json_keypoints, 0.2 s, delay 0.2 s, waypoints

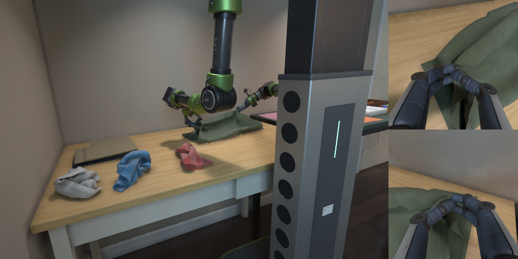R 633 -198 923, 74 35 -58, 45 -89 4, 0, tips 0 -4 141, 12 5 144, -12 5 143. L 524 165 895, 46 -35 -82, -44 -89 14, 0, tips 0 5 142, 12 -6 144, -12 -5 144. Base. Camera -583 610 1184, 90 -36 -26, -38 -92 -5
{"right": {"points": [544.1, -239.8, 992.1, 628.2, -189.0, 922.4, 637.2, -206.8, 923.1], "thumb": [0.0, -4.0, 140.8], "index": [11.5, 5.5, 143.8], "middle": [-11.5, 4.5, 143.4]}, "left": {"points": [469.2, 207.7, 992.9, 519.4, 156.4, 896.2, 528.2, 174.1, 893.4], "thumb": [0.0, 5.4, 141.6], "index": [11.5, -6.3, 144.3], "middle": [-11.5, -5.4, 143.8]}, "base": [0.0, 0.0, 0.000]}

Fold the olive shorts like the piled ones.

{"right": {"points": [590.2, -237.6, 965.3, 666.1, -186.8, 886.8, 672.8, -205.4, 883.8], "thumb": [0.0, 12.0, 131.2], "index": [11.5, -8.4, 136.8], "middle": [-11.5, -8.6, 136.8]}, "left": {"points": [500.8, 213.7, 972.8, 543.4, 157.2, 875.4, 549.2, 175.4, 869.4], "thumb": [0.0, -11.9, 131.8], "index": [11.5, 8.3, 137.2], "middle": [-11.5, 7.8, 136.8]}, "base": [-0.3, 0.0, 0.000]}
